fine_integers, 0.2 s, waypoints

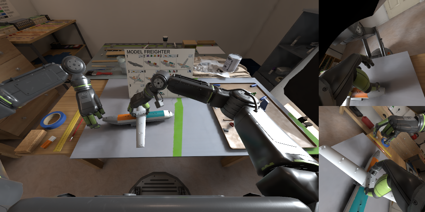R 434 100 86, 4 2 -100, -13 99 1, 47, tips 16 15 124, 24 77 125, 7 77 125, -10 43 56, -22 41 51. L 363 286 135, -1 1 -100, 90 43 0, 55, tips 15 -11 124, 23 -82 125, 6 -82 125, -10 -41 66, -22 -39 59. Base. Head 0 49. Camera 100 2 535, 65 0 -76, 0 -100 0
43425,9999,8583,-1987,30936,233,4716,1563,1453,12441,2402,7676,12522,688,7661,12501,-1014,4335,5577,-2181,4145,5116,36348,28600,13495,-16729,-26490,-29,5548,1478,-1144,12425,2347,-8163,12528,580,-8221,12497,-1010,-4068,6635,-2153,-3921,5950,0,0,0,-11,8598

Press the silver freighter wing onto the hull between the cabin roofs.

43420,9952,8404,-1983,30948,212,5509,1564,1052,12440,2398,8189,12521,688,8171,12499,-1021,4300,5664,-2107,4057,5208,36357,28589,13500,-16730,-26491,-24,5579,1485,-1068,12424,2346,-8144,12527,575,-8305,12495,-1012,-4068,6648,-2089,-3930,5869,4,-8,5,-15,8598
